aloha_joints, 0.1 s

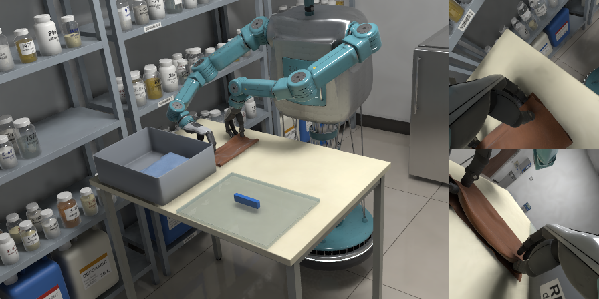R joints 57 45 -64 66 128 -61 -101, 525 -210 28, 16 35 -92, -4 94 35, 13, tips 15 33 125, 21 61 125, 4 61 125. L joints 71 -22 -93 66 61 -70 -1, 339 -203 28, 9 35 -93, -1 94 35, 14, tips 15 -32 125, 21 -61 126, 4 -61 126. Torso joints 300. Base. Camera 1858 1116 953, -66 -61 -44, -63 76 -12
[1.245, -0.379, -1.631, 1.159, 1.057, -1.221, -0.018, 0.14, 0.015, -0.032, 0.125, 0.021, -0.061, 0.126, 0.004, -0.061, 0.126, 0.996, 0.781, -1.119, 1.158, 2.227, -1.061, -1.770, 0.14, 0.015, 0.033, 0.125, 0.021, 0.061, 0.125, 0.004, 0.061, 0.125, 0.300, 0.000, 0.000, 0.000]

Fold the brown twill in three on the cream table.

[1.245, -0.379, -1.631, 1.159, 1.057, -1.221, -0.018, 0.17, 0.015, -0.029, 0.125, 0.021, -0.064, 0.126, 0.004, -0.064, 0.126, 0.995, 0.781, -1.119, 1.158, 2.227, -1.061, -1.770, 0.17, 0.015, 0.030, 0.125, 0.021, 0.063, 0.125, 0.004, 0.063, 0.125, 0.300, 0.000, 0.000, 0.000]
